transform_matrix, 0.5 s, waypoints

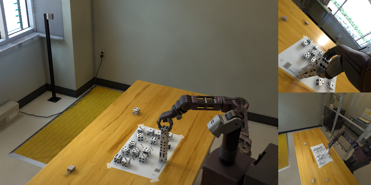R 501 -248 217, 0 -1 -100, 97 25 0, 33, tips 13 16 104, 20 61 105, 5 61 105, -8 35 47, -18 35 43. Base. Camera -345 1080 1261, 54 -70 -47, -78 -62 2
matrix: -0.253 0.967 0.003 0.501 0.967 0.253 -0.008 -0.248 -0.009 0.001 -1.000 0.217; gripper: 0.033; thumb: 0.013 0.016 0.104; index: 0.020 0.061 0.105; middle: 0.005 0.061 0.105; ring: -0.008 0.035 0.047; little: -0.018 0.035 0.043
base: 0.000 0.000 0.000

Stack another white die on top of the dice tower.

matrix: -0.253 0.967 0.004 0.501 0.967 0.253 -0.008 -0.248 -0.008 0.002 -1.000 0.217; gripper: 0.051; thumb: 0.013 0.004 0.105; index: 0.020 0.074 0.105; middle: 0.005 0.073 0.105; ring: -0.008 0.035 0.049; little: -0.018 0.034 0.044
